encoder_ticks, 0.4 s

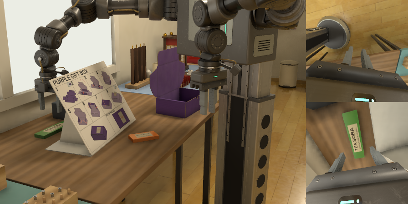R joints 93 43 -123 73 -61 11 96, 573 -447 105, 0 0 -100, -44 90 0, 76. L joints 105 32 -112 140 -71 -2 105, 365 216 212, 0 0 -100, 100 -1 0, 25. Torso joints 770. Base. Camera 1185 949 546, -61 -74 -27, -77 64 0
3105,2537,653,2874,1355,2172,3141,76,3247,2409,774,3639,1238,2028,3242,25,770,0,0,2048

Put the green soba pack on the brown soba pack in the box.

3028,2539,659,2845,1412,2145,3133,76,3247,2409,774,3639,1238,2028,3242,25,770,0,0,2048
